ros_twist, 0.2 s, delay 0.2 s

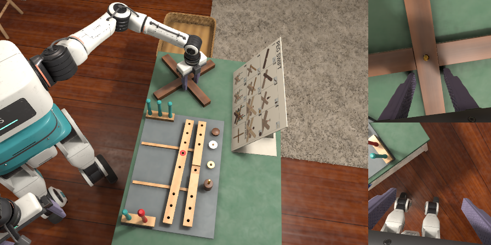R 436 -61 328, 0 0 -100, 0 -100 0, 128. L 163 711 26, 0 0 -100, 5 100 0, 54. Base. Camera 766 149 1172, -35 31 -88, 63 78 2

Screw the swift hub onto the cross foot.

right_twist: {linear: {x: 0.000, y: 0.000, z: 0.000}, angular: {x: 0.00, y: 0.00, z: 0.00}}
right_gripper: {position: 0.128}
left_twist: {linear: {x: 0.102, y: -0.063, z: 0.165}, angular: {x: 0.00, y: 0.01, z: 0.35}}
left_gripper: {position: 0.054}
cmd_vel: {linear: {x: 0.000, y: 0.000}, angular: {z: 0.00}}
